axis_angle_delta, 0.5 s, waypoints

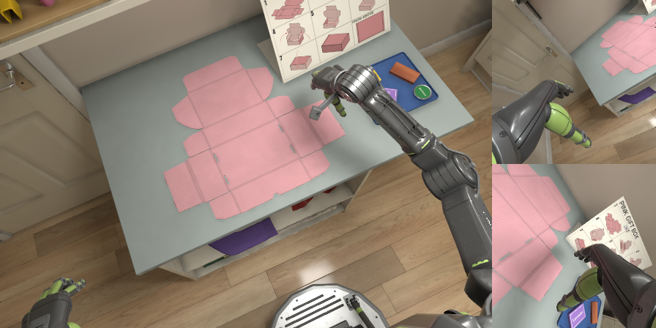R 647 -238 1005, -3 -23 -97, 98 17 -7, 96, tips 15 -12 123, 21 106 124, 4 106 125, -13 107 122, -28 104 102. L 349 441 1194, 0 0 -100, -100 0 0, 96, tips 15 12 123, 21 -106 124, 4 -106 125, -13 -107 122, -28 -104 102. Base. Camera 215 115 1867, 38 -8 -92, -40 -91 -9

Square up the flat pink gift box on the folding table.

right position: -1.3 -0.1 -1.3; rotation: 0.55 0.36 -0.76 14.4; thumb: 0.0 0.0 0.0
left position: 0.0 0.0 0.0; rotation: 0.89 0.44 -0.13 0.1
base: 0.0 0.0 0.0
